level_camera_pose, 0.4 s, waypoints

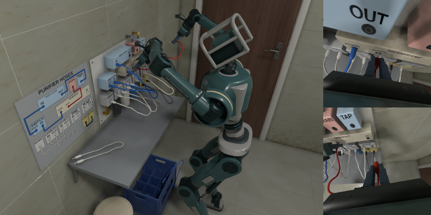R 89 513 1542, -56 82 16, 26 -1 96, 13. L -149 621 1379, -58 78 24, 38 0 92, 13. Base. Camera 1763, 1 56 83, 100 -1 0
R522628636444582516526499596013 L463655595442578524538500592013 B500500500

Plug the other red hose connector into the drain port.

R522628635444582516526499596000 L461655595442578524538500592000
